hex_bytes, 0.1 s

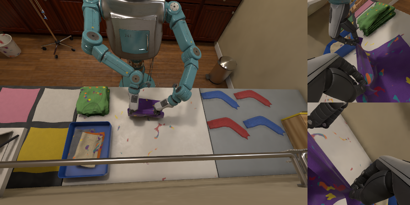R -68 790 337, -24 97 -4, 4 -3 -100, 0, tips 16 38 125, 21 51 125, 5 47 125. L 102 797 343, 0 100 0, 94 0 33, 0, tips 15 -46 121, 22 -53 125, 2 -51 124. Base. Camera 905, 8 89 45, 100 -9 0

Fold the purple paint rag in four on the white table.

800800800800800800FED800800800800800800800800800800800800800800800FFF800800800800800800800800800800800800
